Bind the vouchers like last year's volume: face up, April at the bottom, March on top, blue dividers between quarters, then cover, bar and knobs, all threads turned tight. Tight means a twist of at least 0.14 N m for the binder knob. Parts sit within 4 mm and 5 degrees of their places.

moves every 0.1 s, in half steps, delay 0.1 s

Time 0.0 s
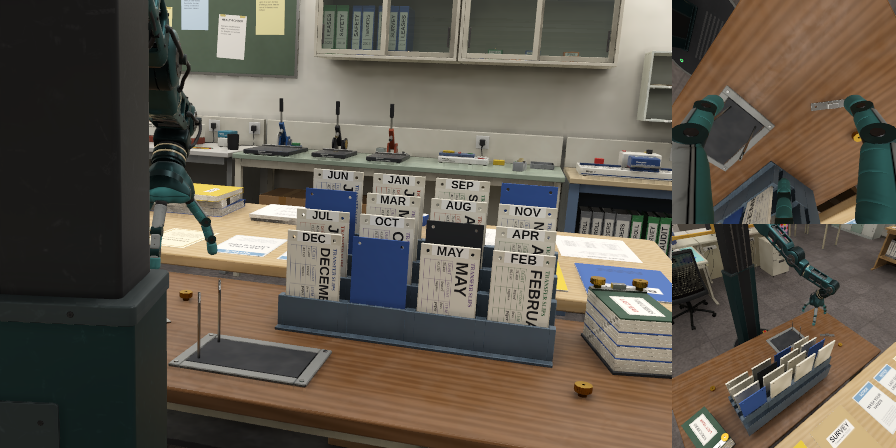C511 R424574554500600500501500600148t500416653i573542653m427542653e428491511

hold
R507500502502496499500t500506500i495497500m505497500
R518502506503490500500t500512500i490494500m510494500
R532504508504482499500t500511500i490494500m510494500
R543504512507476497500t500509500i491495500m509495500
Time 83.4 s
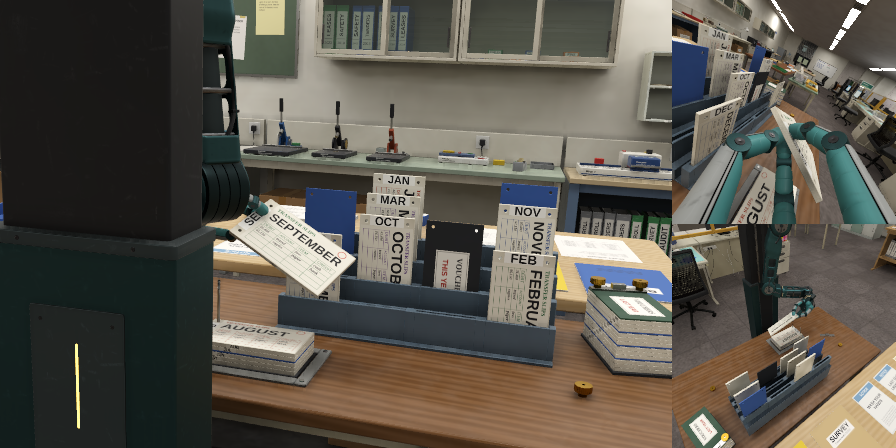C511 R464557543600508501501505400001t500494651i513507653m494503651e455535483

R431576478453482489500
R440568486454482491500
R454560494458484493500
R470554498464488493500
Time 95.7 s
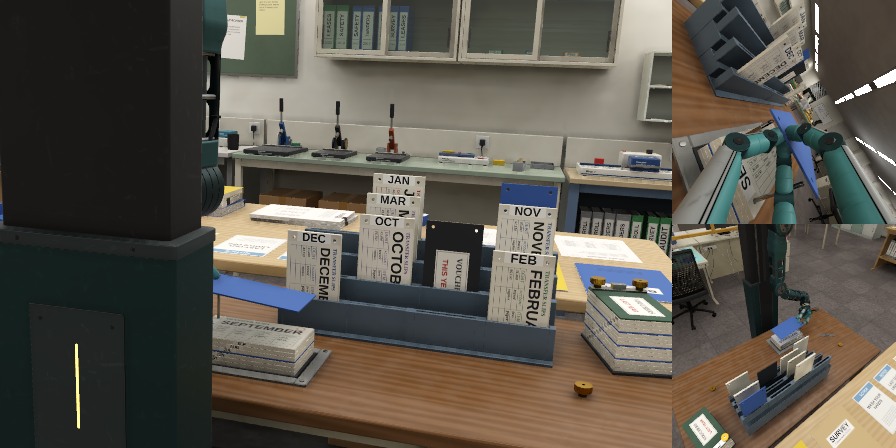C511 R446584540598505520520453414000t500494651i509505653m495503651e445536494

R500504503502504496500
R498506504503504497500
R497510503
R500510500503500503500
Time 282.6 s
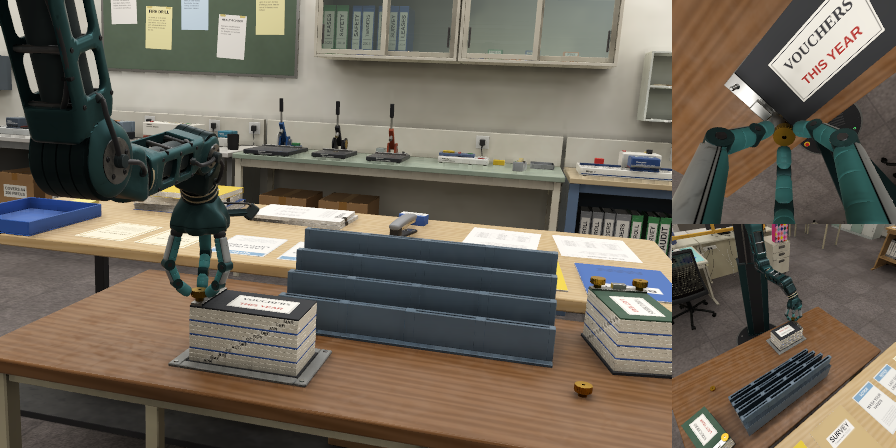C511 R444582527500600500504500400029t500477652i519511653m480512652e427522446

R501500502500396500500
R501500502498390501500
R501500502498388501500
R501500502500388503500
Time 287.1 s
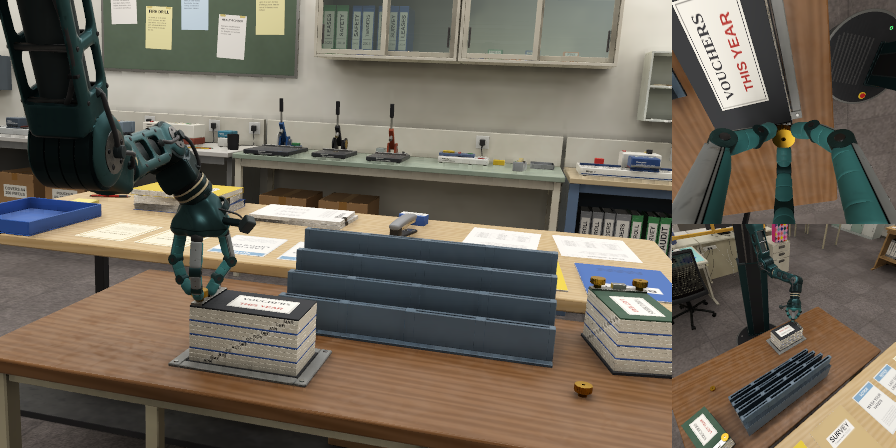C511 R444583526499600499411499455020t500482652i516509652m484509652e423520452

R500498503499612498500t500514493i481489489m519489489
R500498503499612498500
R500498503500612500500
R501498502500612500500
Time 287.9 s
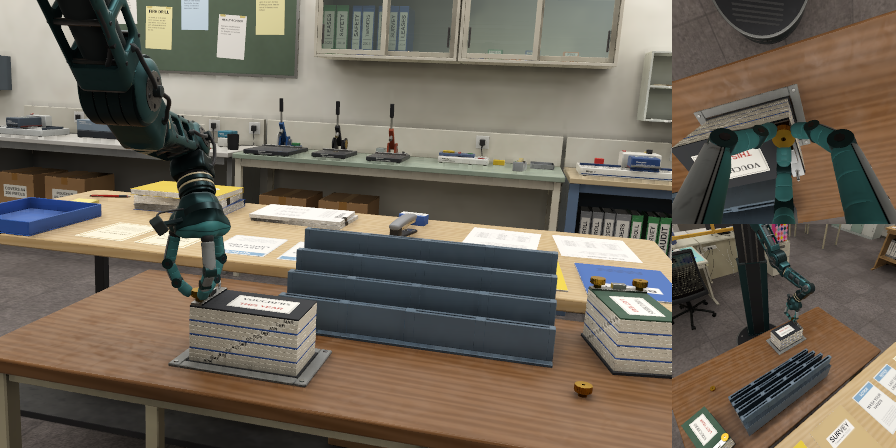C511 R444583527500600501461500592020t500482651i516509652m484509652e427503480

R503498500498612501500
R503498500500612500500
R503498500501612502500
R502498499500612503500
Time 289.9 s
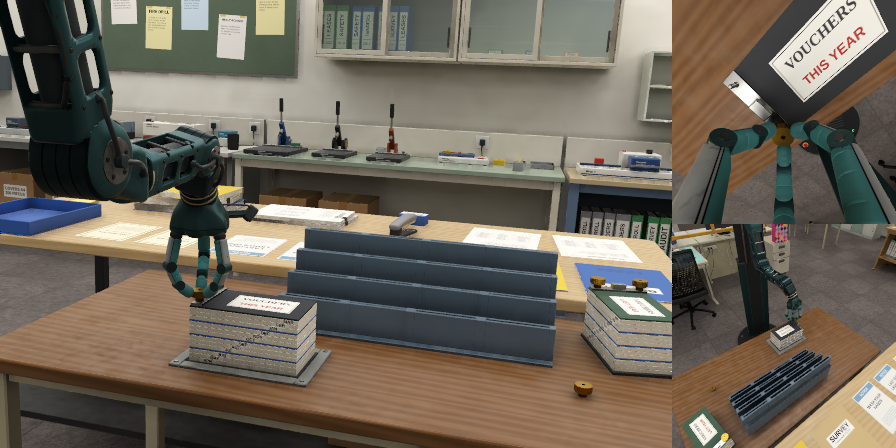C511 R444582526500600500504500400020t500481652i515509651m484509651e426522445

R501500502500504500500t500507497i492495496m508494496
R501500502500508500500t500499500i499500500m501500500
Ri501500500m499500500
R501500502499504498500t500498500i501501500m499501500
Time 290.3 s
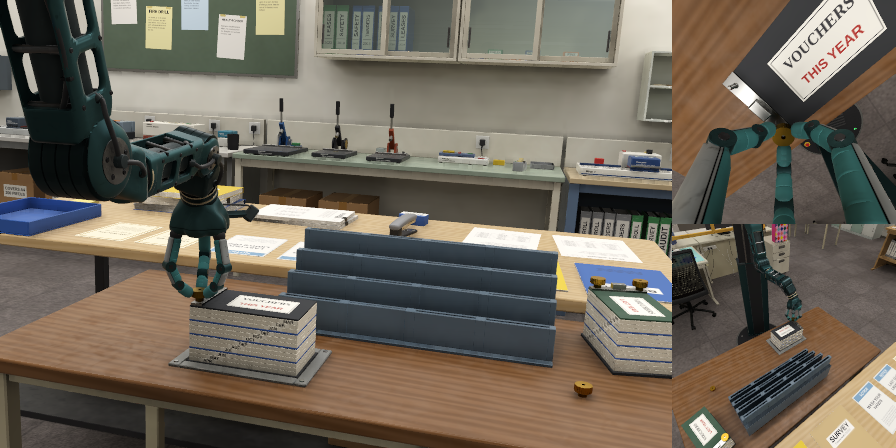C511 R444582527500600500501500400022t500480652i516509652m483510652e426522445

Rt500498500i501501500m499501500
R501498502t500497499i502501499m498501499
R500496500498474501500t500497500i503502499m497502499
R502498499498436501500
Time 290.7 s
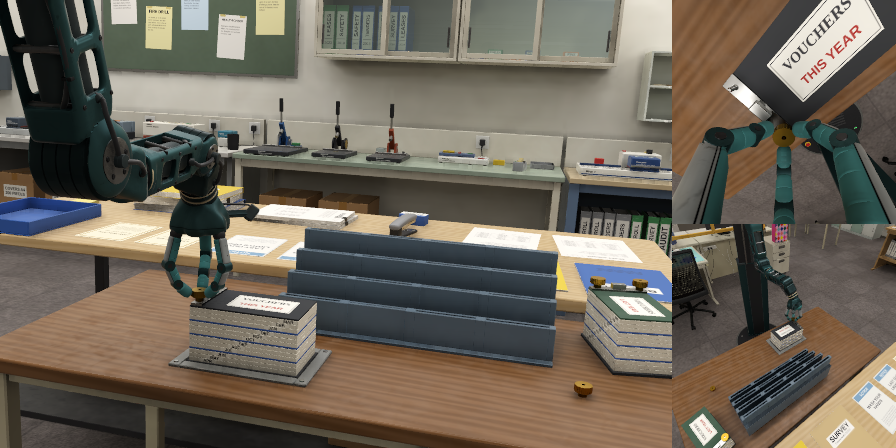C511 R444582527500600500502500400027t500477652i518510652m481511652e426522446

R502500499500410500500i503502500
R500500500501398502500t500498501i503502501m498501501
R501498502501396502500
R501500502501396502500
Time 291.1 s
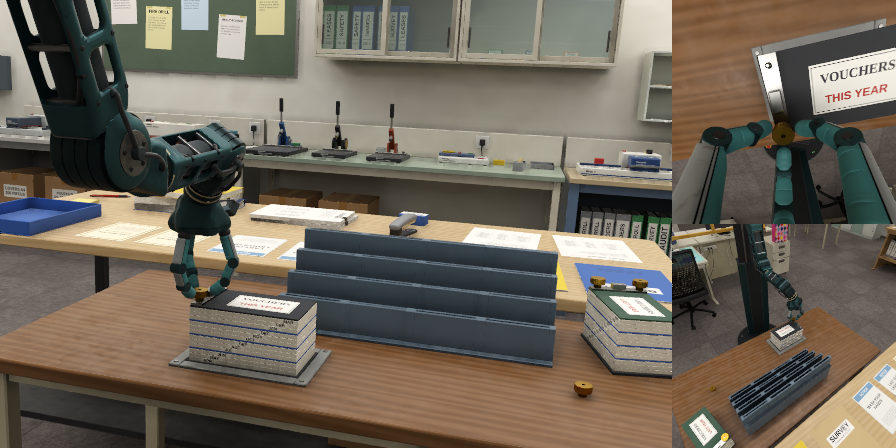C511 R444582527500600500563500423033t500475652i522512652m478512652e430520450

R501500502498396501500
R501500502498396501500
R500498500498396501500
R498500501500396500500
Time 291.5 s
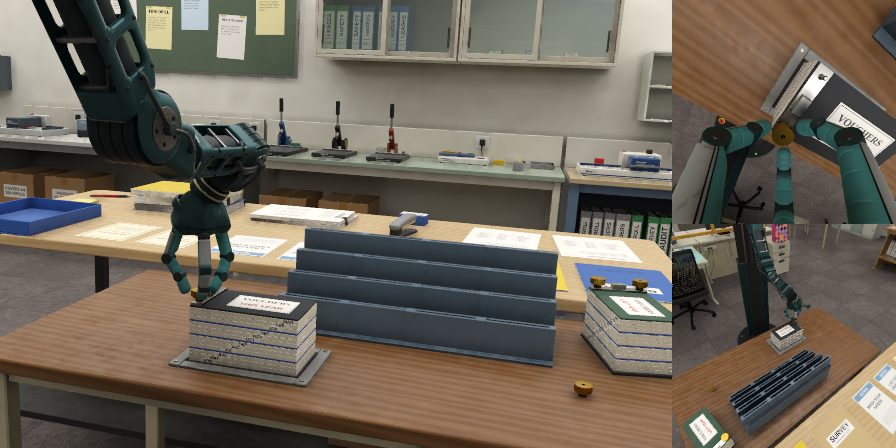C511 R444582527500600500599500489035t500474653i522513652m478513652e437514463

R498500501500396500500
R500498500497398500500
R500498500498420501500
R498498501498460501500
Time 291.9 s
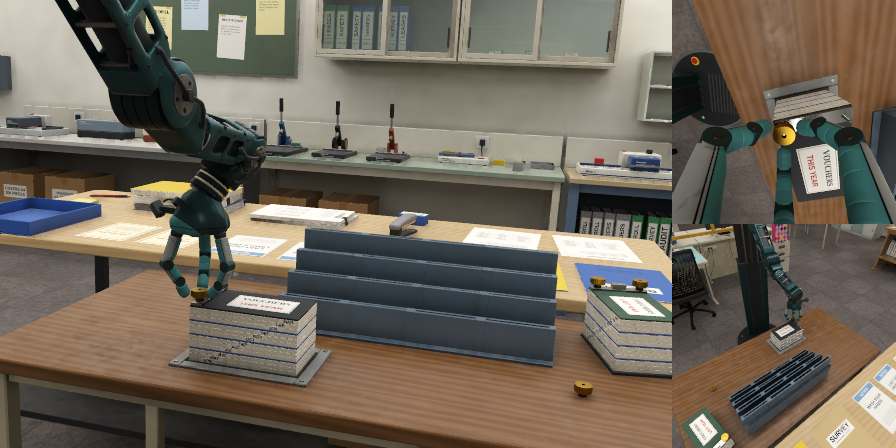C511 R444582527500600500581500559035t500474653i522513652m478513652e439504477

hold
hold
hold
R501502502t500506499i496498500m504498500
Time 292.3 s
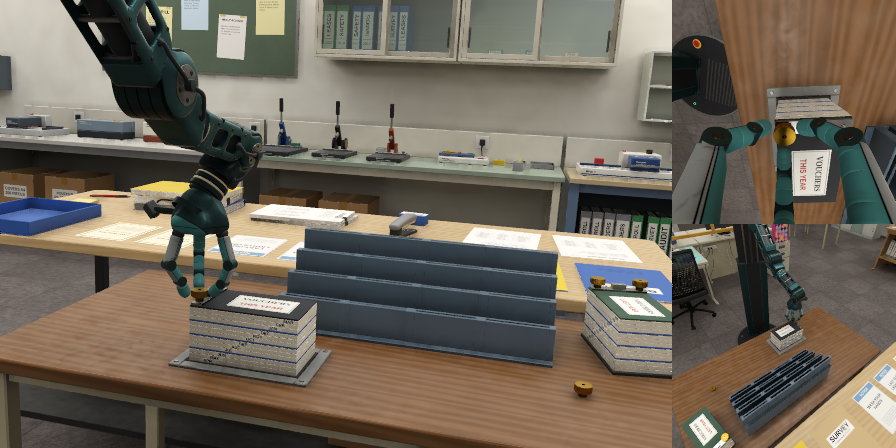C511 R444582527500600499574501567035t500474653i522513652m478513652e438501480

R501504502t500506499
R500504500t500505500
Rt500504500i496498500m504498500
Rt500499500i496498500m504498500
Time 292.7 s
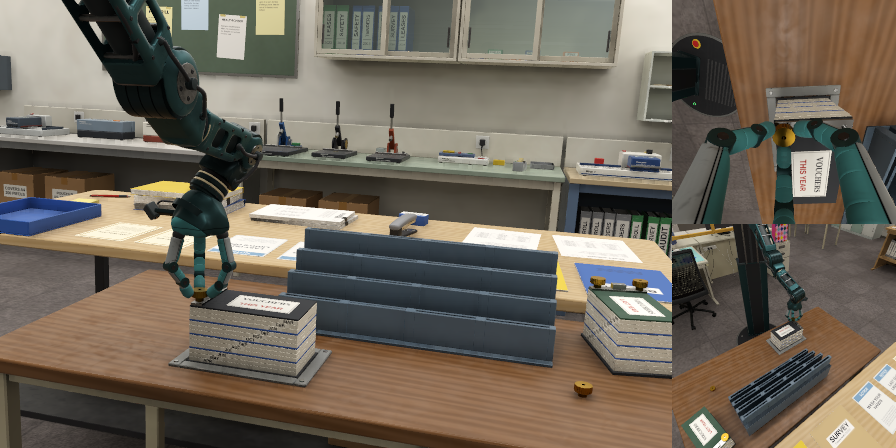C511 R444582527500600499574501567026t500479652i519511652m481511652e439500481

Rt500498500i496498500
Rt500501500i499500500m501499500
R500502500500506500500t500508498i492495496m508495496
R500502500502542499500t500514494i485491491m516491491
R500500500502580499500t500517492i480489488m520488488
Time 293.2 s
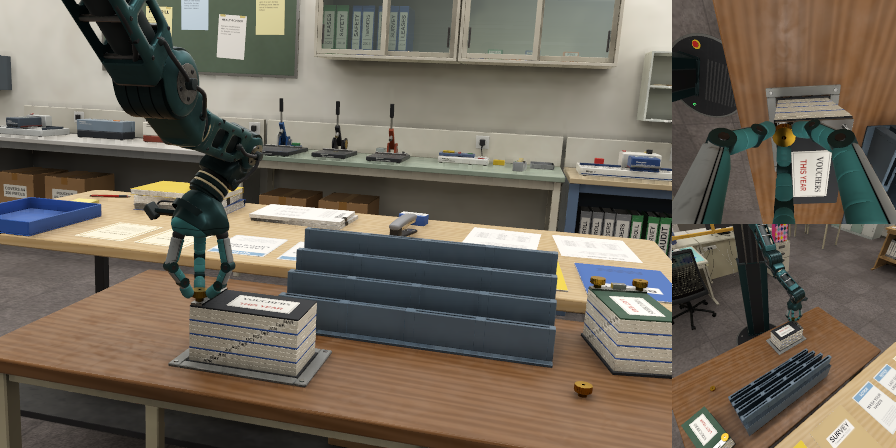C511 R444582527500600499575501566023t500480652i517510653m483510653e439500480

R501500502502598499500
R503500500500604500500t500515493
R502500496500604500500
R499500498501604502500t500516492i483491490
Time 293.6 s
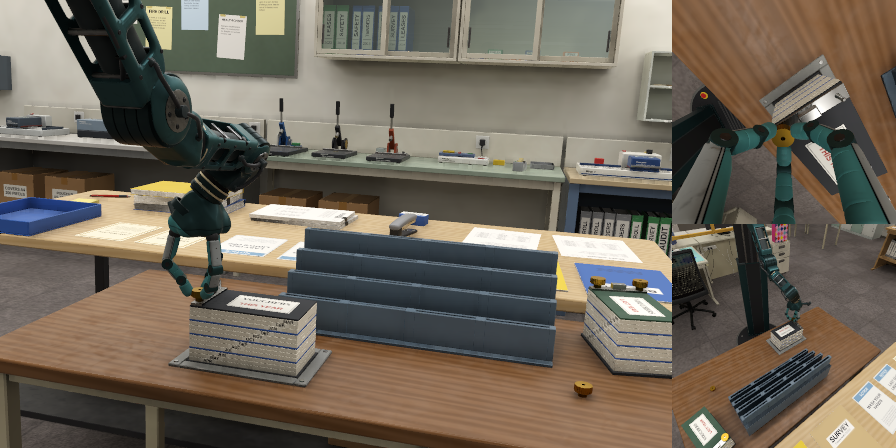C511 R444583527501600499600499506019t500481652i515509651m484509652e438510469

R500500500503604500500
R503500500502604499500i481489489m517491490
R502502499502604499500
R500500500502604499500
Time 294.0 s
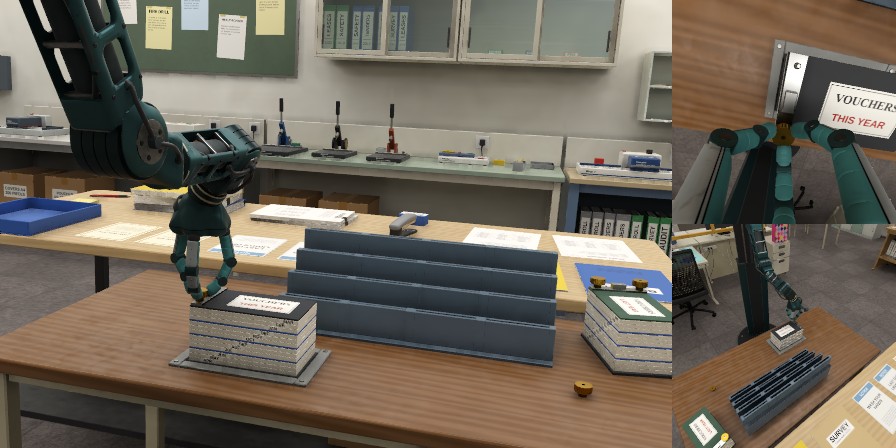C511 R444582527500600499577499436019t500481652i515509651m485509651e433518455

R500500500502604499500i483490491
R500502500500596500500
R499500498500560500500
R500500500500522497500
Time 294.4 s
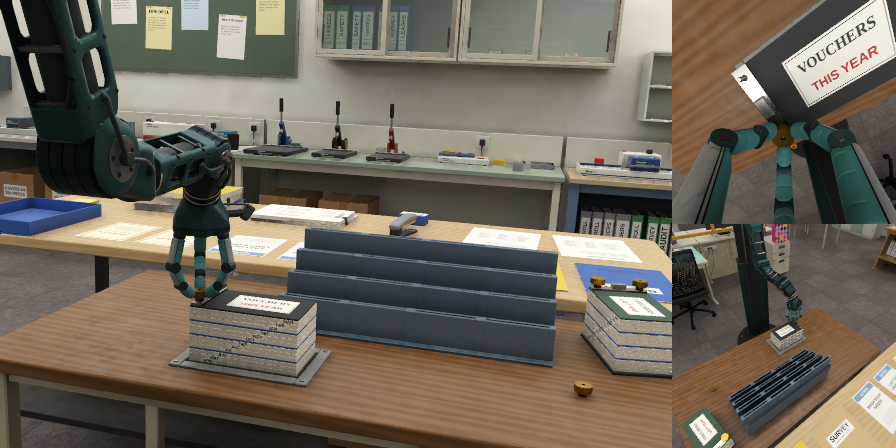C511 R444582527499600499513500401020t500482652i515509651m484509652e427521446

hold
hold
R501500502500506500500t500512495i487493493m514492493
R501500502500510500500t500504498i495497498m505497498
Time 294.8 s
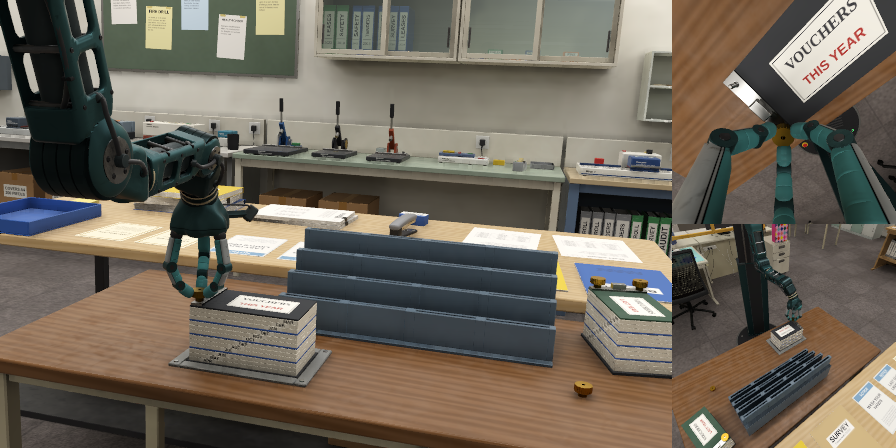C511 R444582527500600500504500400020t500481652i515509652m484509652e427522446

Rt500499500i501500500m499500500
Rt500499500
R501498502t500498500i501501500m499501500
R500496500500494500500t500498500i502501500m499501500
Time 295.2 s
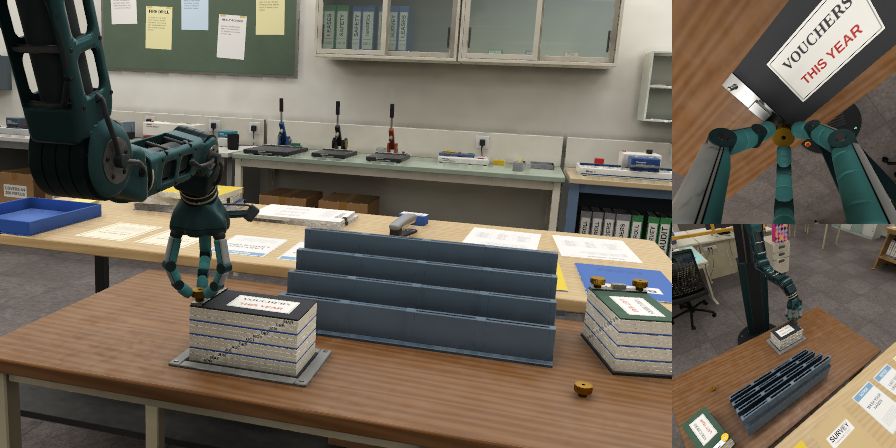C511 R444582527500600500500500400023t500480652i517510652m482510652e426522446

R500496500500458500500t500495500i505503500m496502500
R500500497498420501500i505503500m496503500
R502500499498400501500
R501500502500394500500m498501500
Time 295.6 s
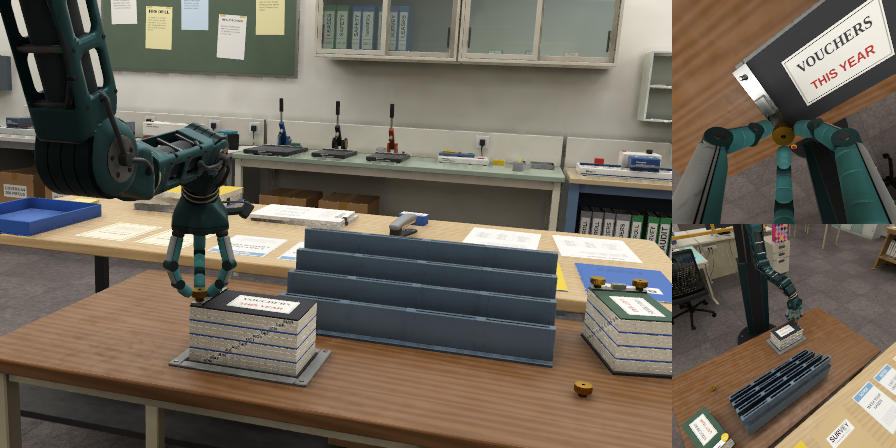C511 R444582527500600499529499404032t500475652i521512652m479512652e428521448

R501500502501392502500
R500500500500390503500
R501500502498392501500
R500500503500392500500
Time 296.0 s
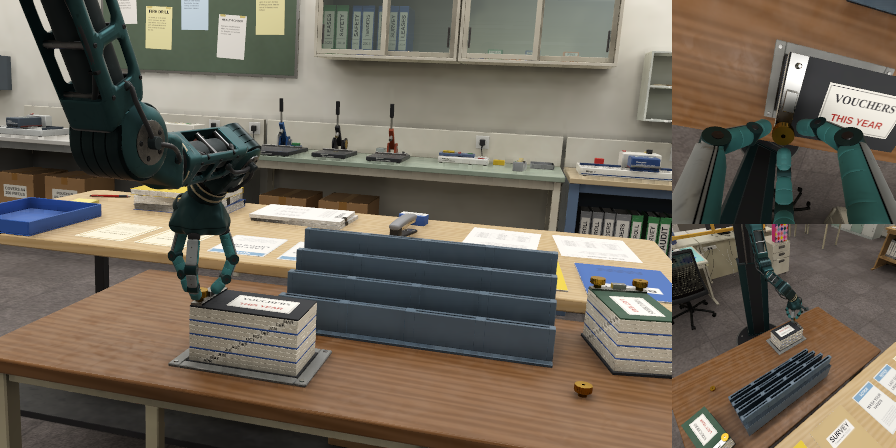C511 R444582527500600500589500454035t500474652i523513652m477513652e435516458

R498500501498392501500
R500498500498392501500
R500498500498392501500
R498500501500392500500
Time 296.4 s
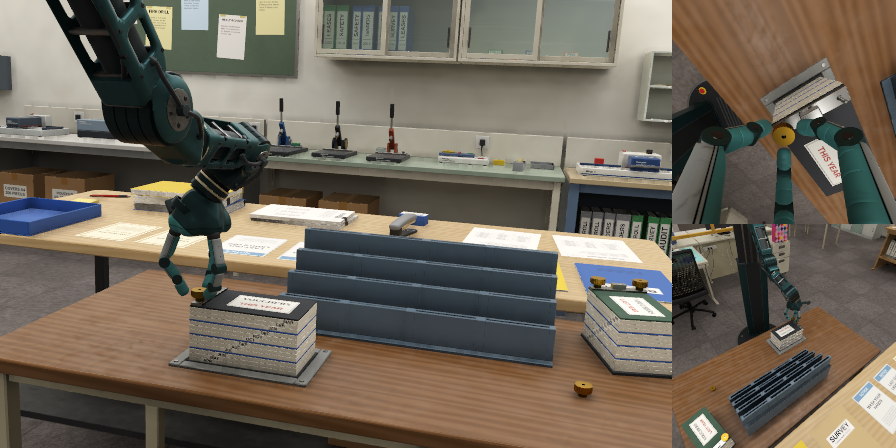C511 R444582527500600500595500532035t500474652i523513652m477513652e439507473

R498498501500394500500
R500498500500392500500
R500498500499392498500
R497500500499392498500
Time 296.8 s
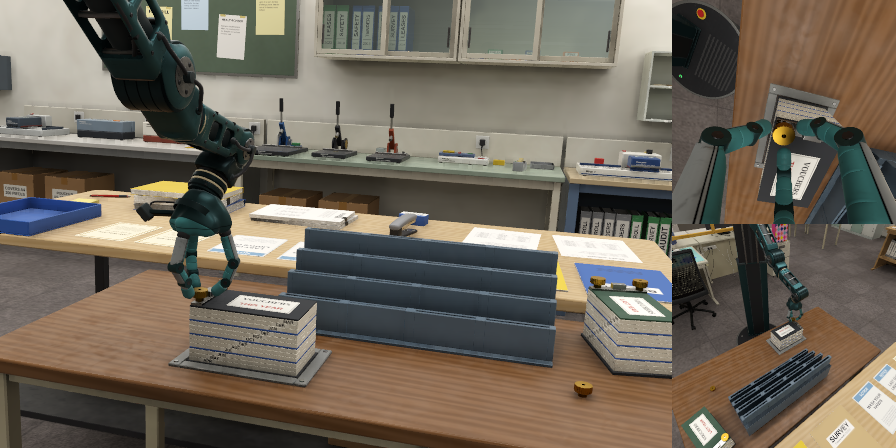C511 R444582527500600501543500590035t500474652i523513652m477513652e437497484

R498500501500392500500
R500500500500392500500
R499500498500392500500
R499500498502392499500
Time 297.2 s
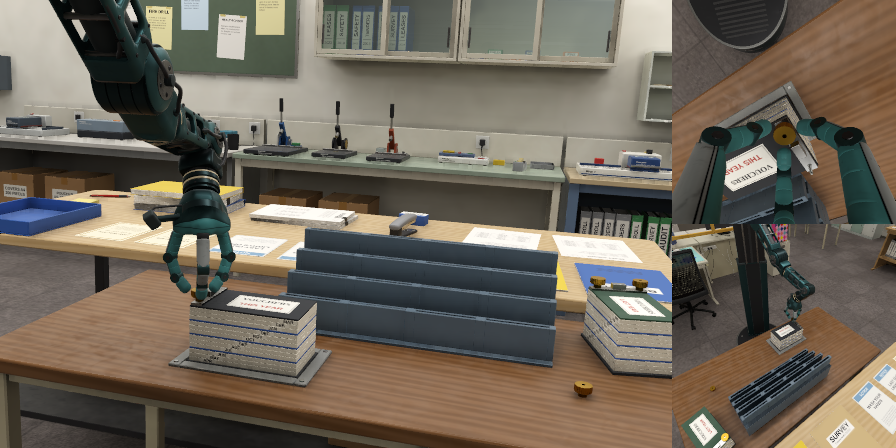C511 R444582527499600500465500594035t500474652i523513652m477513652e429501482

R499502498502394499500
R499502498502398499500
R500500500499432498500
R500500500499472498500
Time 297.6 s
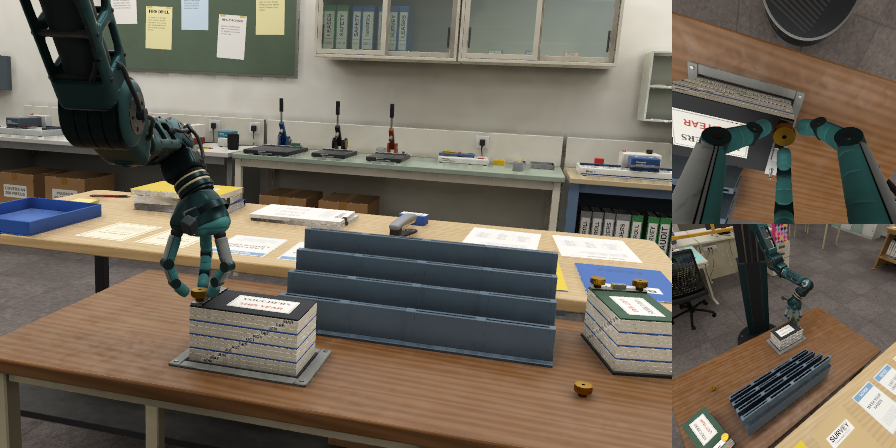C511 R444582527499600500409499542035t500474652i523513652m477513652e424511470

hold
hold
R500500500
hold
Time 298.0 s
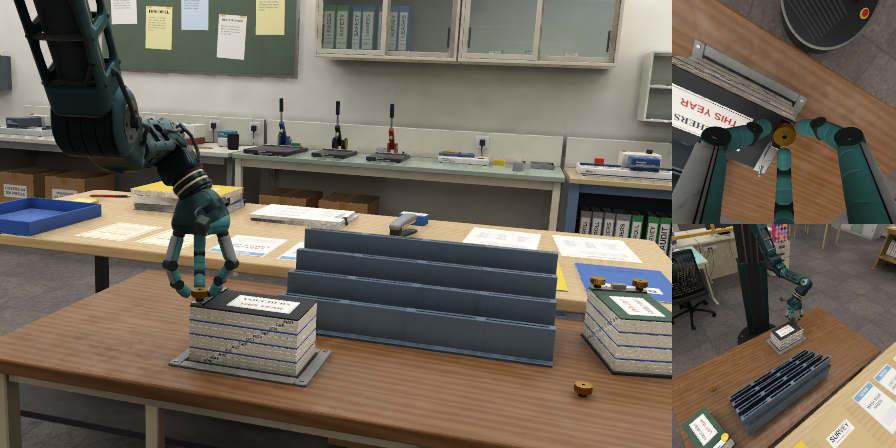C511 R444582527500600499405500530035t500474652i523513652m477513652e423512468

R500492497t500496500i504502500m496502500
R500476500
R504460499500496500500t500496500
R515452496500488500500
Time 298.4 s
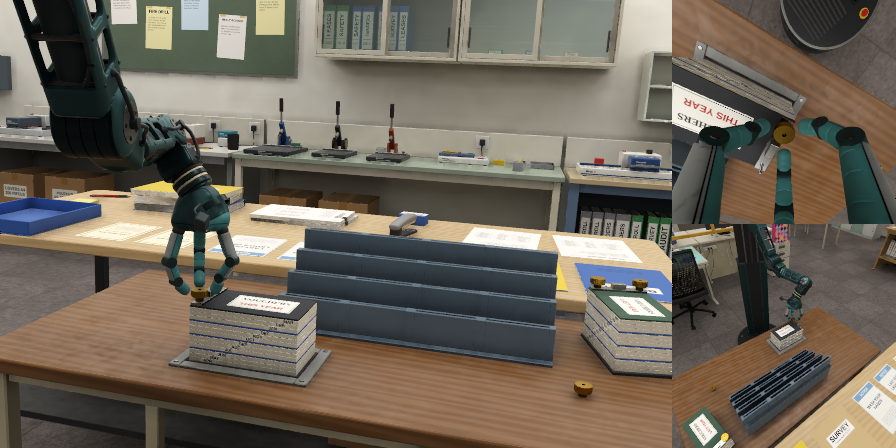C511 R444579527500600500405500531041t500471652i525514652m475514652e423513467

R528462490500478500500
R540480486500466500500
R550500483500456500500
R555510482500452500500
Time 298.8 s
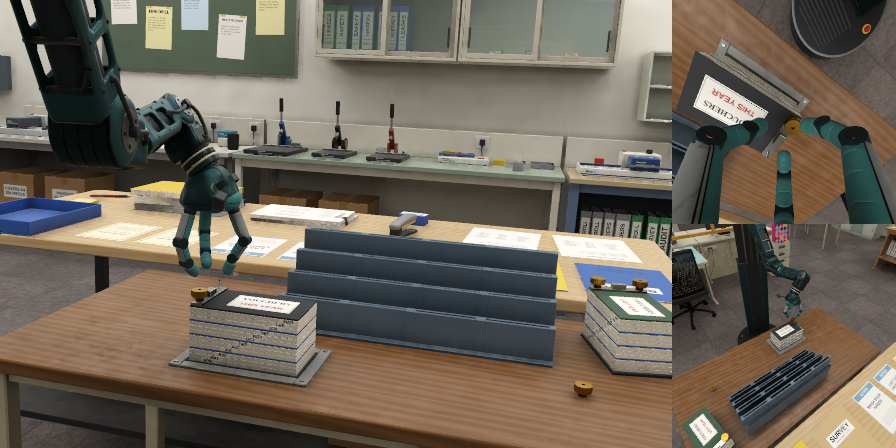C511 R450572525500600500401500515044t500470652i526515652m474515652e425515462

R555514482500452500500
R555516482500454500500
R550516483500456500500
R543514486502462499500
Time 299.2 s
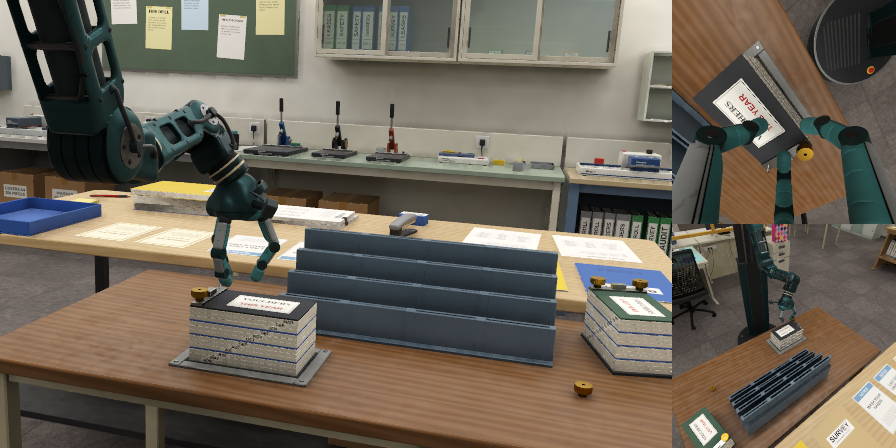C511 R461575521500600499402500480044t500470652i526515652m474515652e428519454

R535512490502470499500
R528510490500476500500
R518506493500484500500
R509504498502492499500
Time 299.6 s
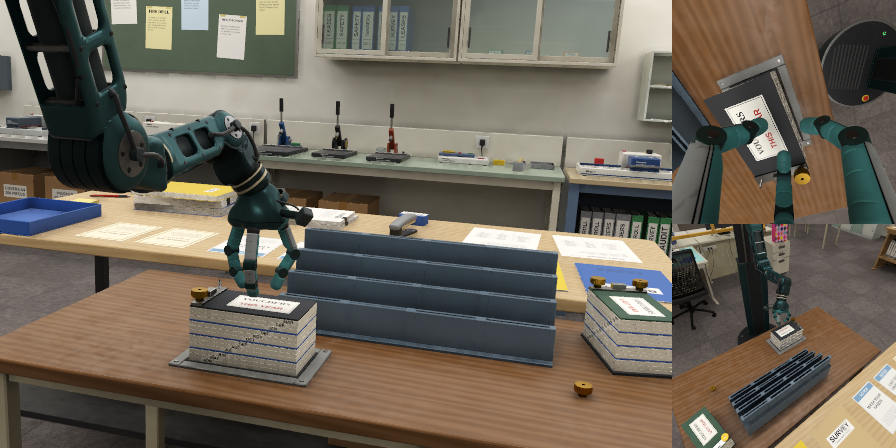C511 R469577518500600499410500457044t500470652i526515652m474515652e430520450

hold
hold
hold
B502500498
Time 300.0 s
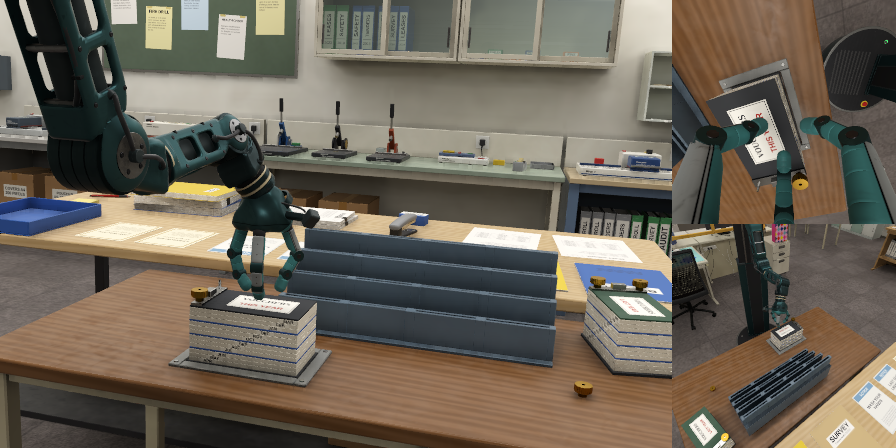C511 R471578518501600500411500454044t500470652i526515652m474515652e430520449

B508500492
R500500500 B518500481
B529499470
R507504505 B539499461
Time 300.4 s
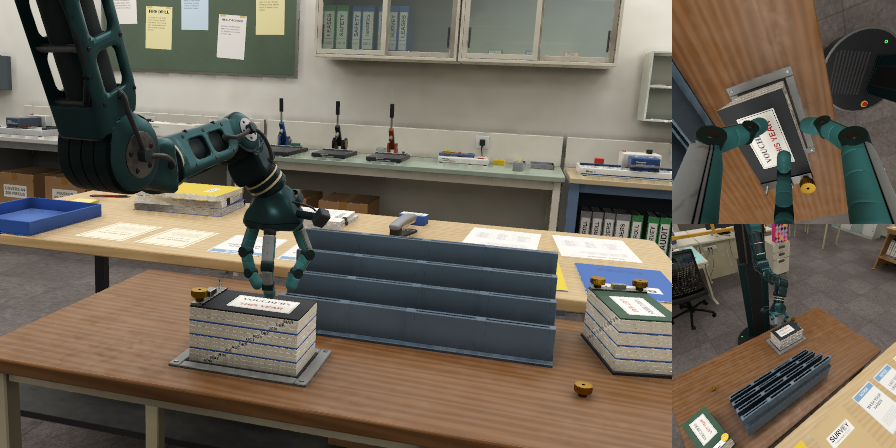C511 R477577519501600500410501457044t500470652i526515652m474515652e433520451

B548498454
B555498446
R504500499 B561497439
R503500497 B565496434
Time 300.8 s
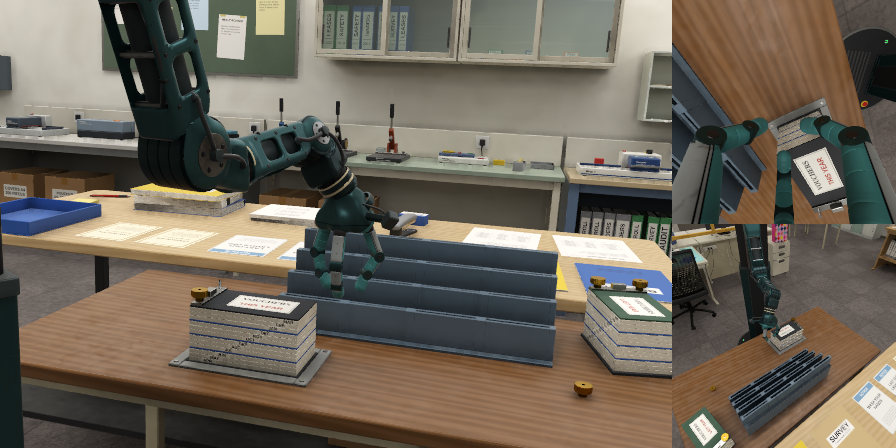C511 R507578525501600500404501471044t500470652i526515652m474515652e452520462

B568496431
B568496432
B567496432
B565496433
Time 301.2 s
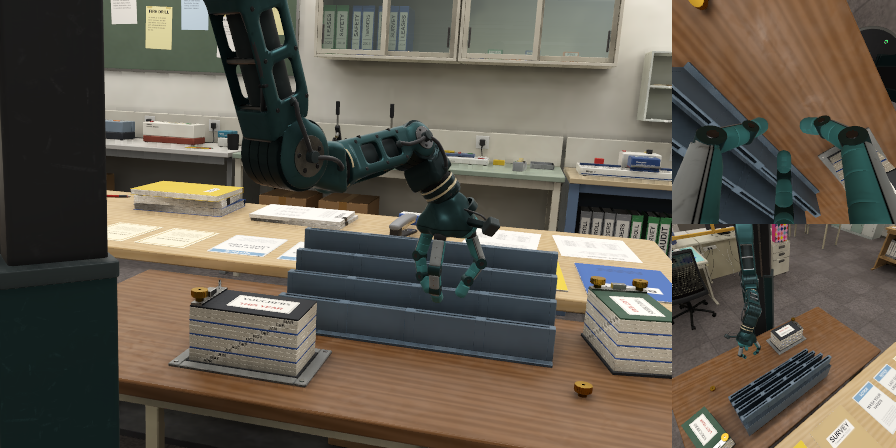C511 R549578523500600499400500491044t500470652i526515652m474515652e481520473

B562496438
B556497445
B548497452
R497498500 B540498460
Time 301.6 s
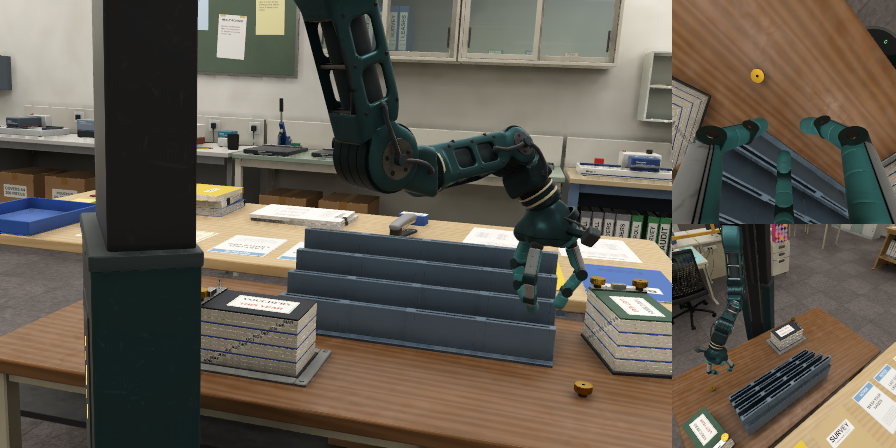C511 R585578515500600499400500509044t500470652i526515652m474515652e510520478

B531499471
B521499481
B510499490
R493496501
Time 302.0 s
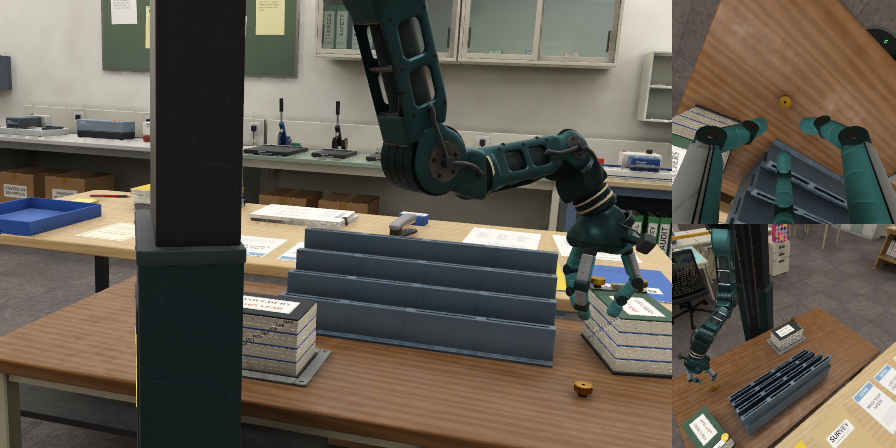C511 R601578509500600499402500518044t500470652i526515652m474515652e526520479

hold
hold
hold
R504502502501500502500
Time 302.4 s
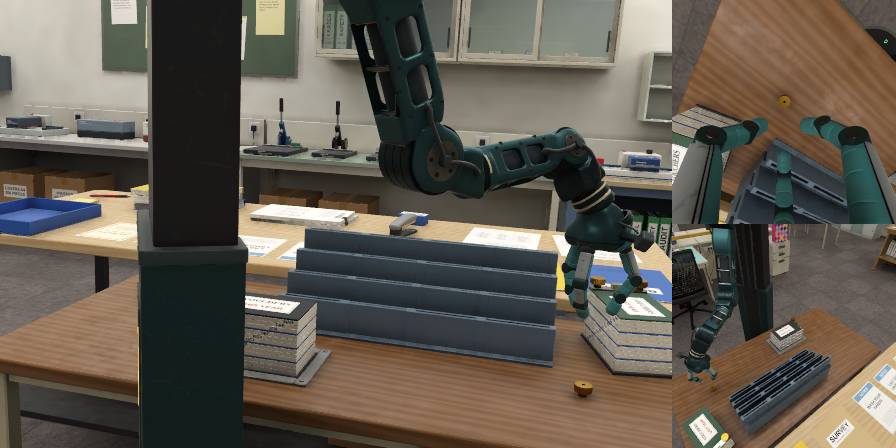C511 R600577509500600499402501517044t500470652i526515652m474515652e526521479

hold
R502500499
hold
hold
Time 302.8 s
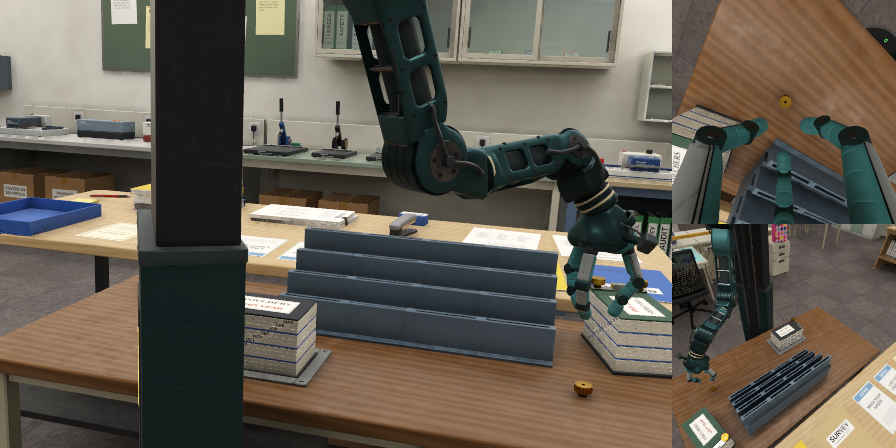C511 R601578509500600500402500518044t500470652i526515652m474515652e526520479

R499516498 B500500500
R500536497
R501552494
R501560494
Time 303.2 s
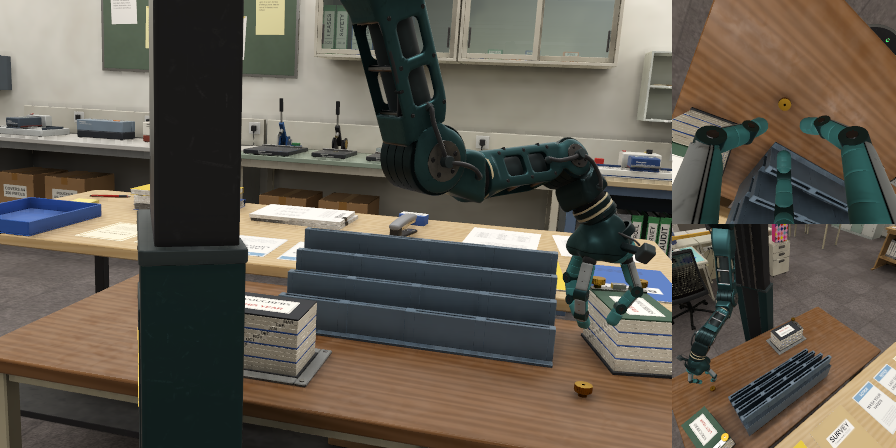C511 R600583509500600500402500518044t500470652i526515652m474515652e526520479

R498562494
R499558496
R499550498500502497500
R500544500
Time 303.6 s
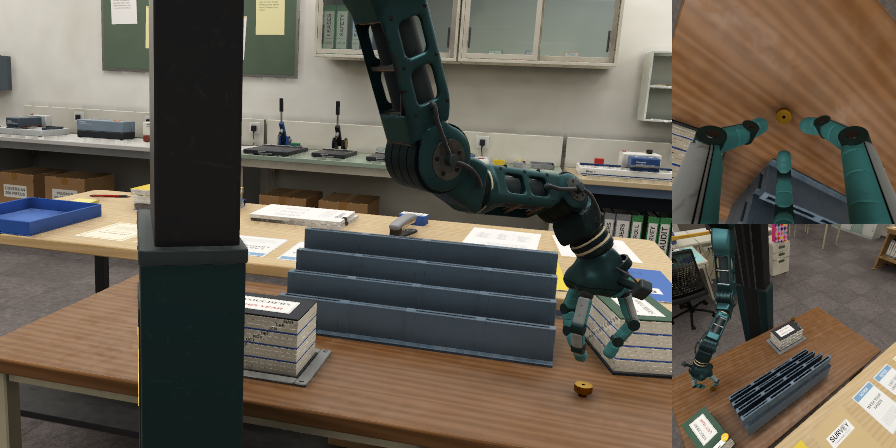C511 R600595508500600500402500518044t500470652i526515652m474515652e528520479

R500536500500500500500
R500528500
R500516500
hold
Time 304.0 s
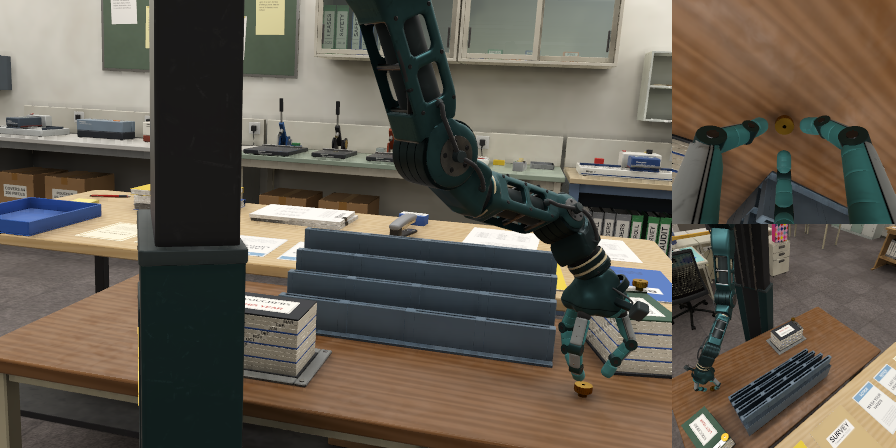C511 R600603508500600500402500518044t500470652i526515652m474515652e530519481

hold
hold
R502510499t500502500i498499500m502499500
R502522499t500503499i497498499m504498499
R502526499t500508497i490494496m510494496
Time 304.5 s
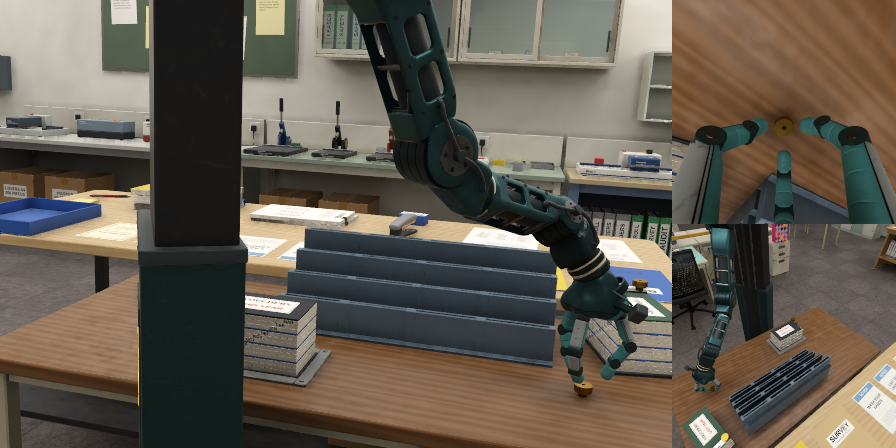C511 R600604508500600500402500518044t500470652i526515652m474515652e531518481

R501524502t500501500i499499500m501499500
R500518500t500505499i494496498m507496498
R500510500t500498502i504502502m496502502
R500504500
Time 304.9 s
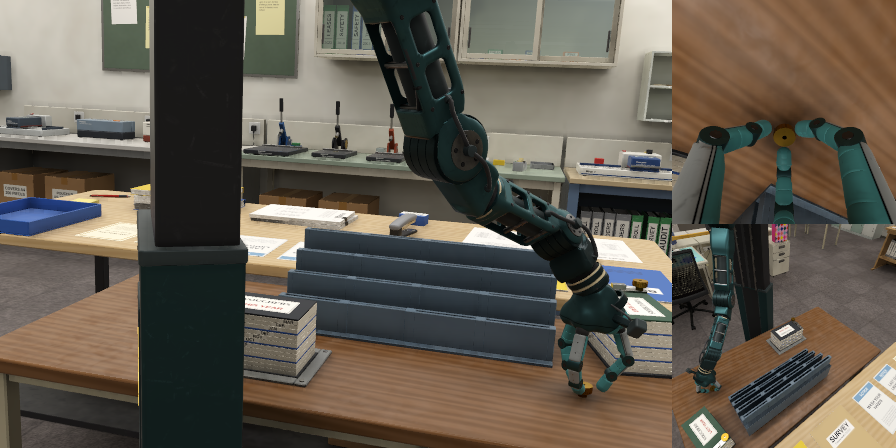C511 R601609508500600500402500518032t500474651i521512651m479512651e534517483

hold
hold
Rt500499500
Rt500503500i498499500m502499500
Rt500505500i497498500m504498500
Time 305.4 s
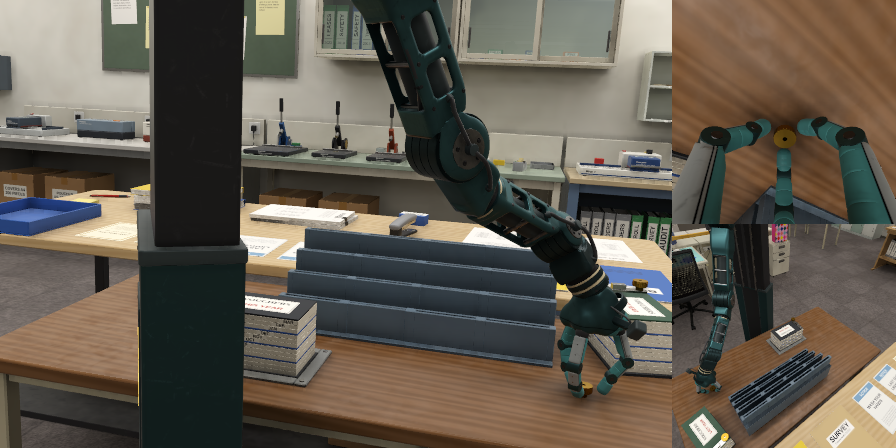C511 R601609508500600500402500518037t500473652i524514652m476514652e535517483

hold
Rt500505500i496498500m504498500
Rt500505500i497498500m504498500
Rt500505500i496498500m504498500
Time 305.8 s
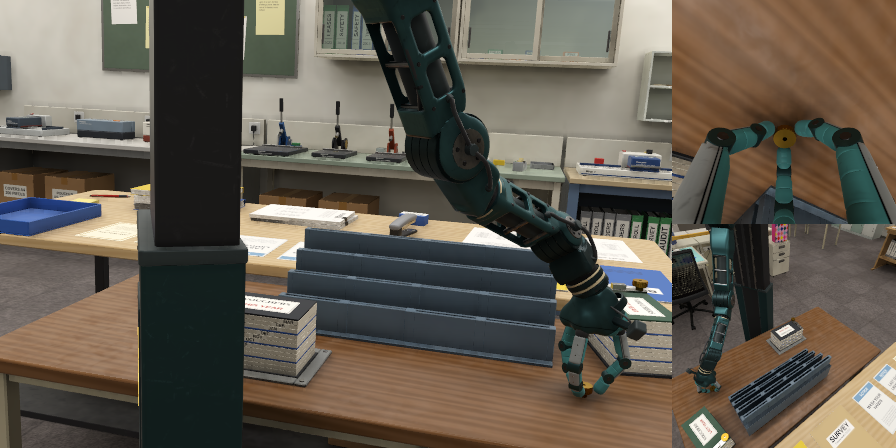C511 R601609508500600500402500518027t500479652i520512652m480511652e535517483

Rt500505500i496498500m504498500
Rt500500499i499499500m499500500
Rt500504498i495497498m505497498
Rt500508496i490494495m511494495
hold
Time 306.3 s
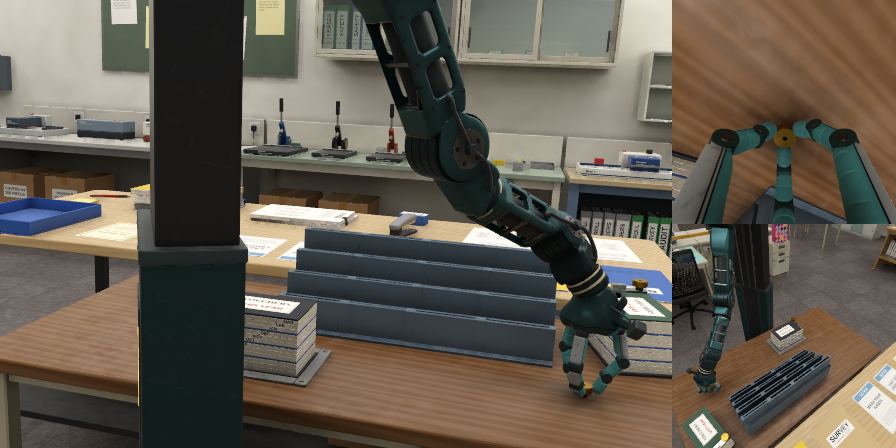C511 R600609508500600500402500518024t500482652i518510653m482511653e534517483

R500500500i492495496
R500498500m509495495
R500484500
R498466501
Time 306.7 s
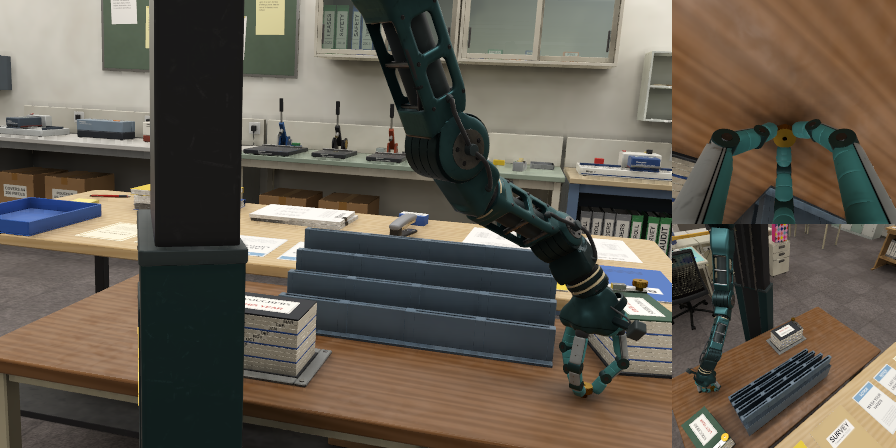C511 R600609508500600500402500518021t500482652i517510652m483510652e534517483

R493446508
R485434520
R469430541i491495496m509494496
R454428560500498500500t500509496i490494495m511494495
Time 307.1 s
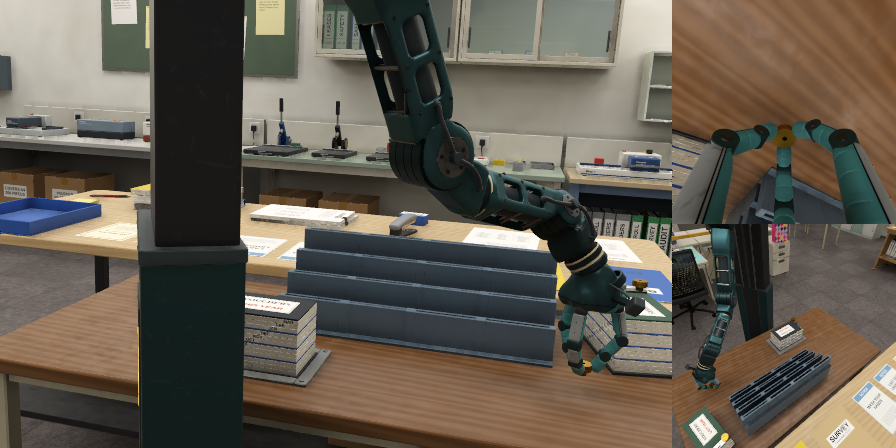C511 R599599510500600500402500518021t500482652i517510652m483510652e528520480

R442428575t500510496i488493494m512493494
R437430584t500511495m513492493
R435432585498498501500
R439436580t500510495
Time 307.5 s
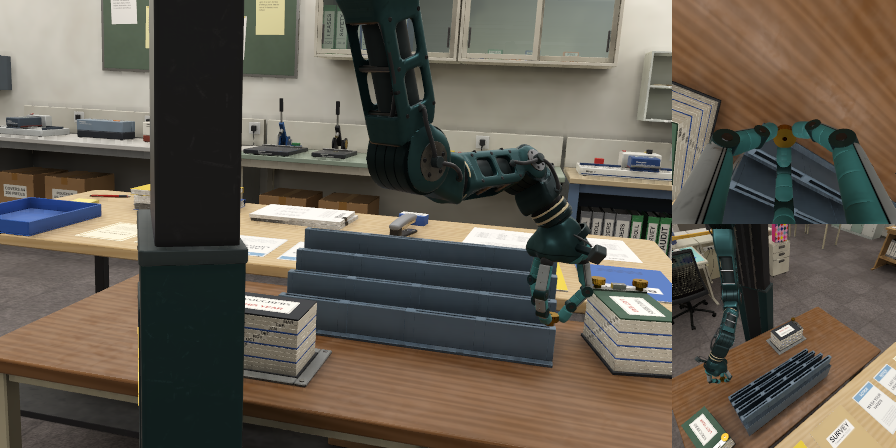C511 R587584524501600500402501517021t500483652i517510652m483510652e521521482

R445444572501498502500
R452452562501498502500
R463462550
R473472537
